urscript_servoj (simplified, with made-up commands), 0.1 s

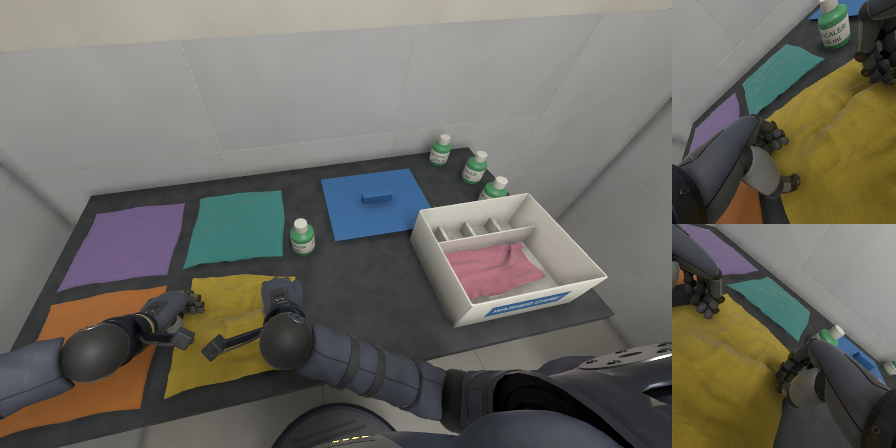R joints 9 5 -59 119 -26 -93 54, 388 42 32, 13 6 -99, 99 0 13, 0, tips 16 44 122, 21 57 125, 4 57 125, -12 54 122, -28 55 109. L joints 68 68 -108 129 16 -49 80, 412 220 15, 1 -5 -100, -98 22 -2, 47, tips 15 -15 124, 21 -77 126, 4 -76 125, -13 -78 122, -27 -80 109. Torso joints 698. Base. Head -15 50. Camera 124 -20 606, 62 -17 -77, -26 -97 0
right: servoj([0.1646, 0.0817, -1.0253, 2.0789, -0.4481, -1.6205, 0.9483])
right: rq_move(255)
right: set_thumb([0.016, 0.044, 0.122])
right: set_index([0.021, 0.057, 0.125])
right: set_middle([0.004, 0.057, 0.125])
right: set_ring([-0.012, 0.054, 0.122])
right: set_little([-0.028, 0.055, 0.109])
left: servoj([1.1856, 1.1881, -1.8910, 2.2529, 0.2860, -0.8630, 1.3984])
left: rq_move(129)
left: set_thumb([0.015, -0.015, 0.124])
left: set_index([0.021, -0.077, 0.126])
left: set_middle([0.004, -0.076, 0.125])
left: set_ring([-0.013, -0.078, 0.122])
left: set_little([-0.027, -0.080, 0.109])
set_torso([0.698])
set_base([0.000, 0.000, 0.0000])
set_head([-0.2636, 0.8734])

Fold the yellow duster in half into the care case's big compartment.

right: servoj([0.1651, 0.0816, -1.0246, 2.0778, -0.4472, -1.6197, 0.9484])
right: rq_move(254)
right: set_thumb([0.017, 0.048, 0.120])
right: set_index([0.020, 0.052, 0.123])
right: set_middle([0.004, 0.056, 0.124])
right: set_ring([-0.013, 0.054, 0.122])
left: servoj([1.1794, 1.1847, -1.8902, 2.2462, 0.2764, -0.8588, 1.4042])
left: rq_move(133)
left: set_thumb([0.016, -0.017, 0.124])
left: set_middle([0.004, -0.078, 0.125])
set_base([0.000, 0.000, 0.0002])
